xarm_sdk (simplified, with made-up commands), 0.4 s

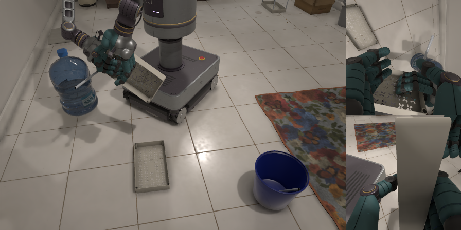R 513 34 538, -21 85 -47, 95 29 10, 0, tips 0 -16 231, 37 10 231, 0 9 231, -37 9 230. L 665 126 616, 20 -37 -91, 37 -83 42, 76, tips 0 53 232, 37 -51 234, 0 -51 235, -37 -51 234. Camera 1332 999 1291, -59 -44 -68, -58 81 -2
right.set_servo_cartesian([513.2, 34.2, 538.1, 168.0, -61.0, 117.5])
right.set_gripper_position(0)
right.move_thumb(0.0, -15.8, 231.3)
right.move_index(36.8, 9.6, 230.6)
right.move_middle(0.0, 9.3, 230.8)
right.move_ring(-36.8, 9.0, 229.9)
left.set_servo_cartesian([665.4, 126.0, 615.5, 155.4, -1.5, 24.8])
left.set_gripper_position(321)
left.move_thumb(0.0, 53.5, 231.6)
left.move_index(36.8, -51.0, 234.5)
left.move_middle(0.0, -51.0, 234.8)
left.move_ring(-36.8, -51.2, 234.3)

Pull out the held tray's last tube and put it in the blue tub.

right.set_servo_cartesian([513.2, 34.3, 538.4, 167.8, -61.2, 117.7])
right.move_thumb(0.0, 7.5, 219.5)
right.move_index(36.9, -3.6, 224.3)
right.move_middle(0.0, -2.6, 225.4)
right.move_ring(-36.9, -2.6, 224.4)
left.set_servo_cartesian([672.8, 111.1, 588.8, 155.7, -6.1, 16.6])
left.move_thumb(0.0, 54.0, 231.6)
left.move_index(36.9, -50.8, 234.4)
left.move_middle(0.0, -51.0, 235.0)
left.move_ring(-36.9, -51.0, 234.4)
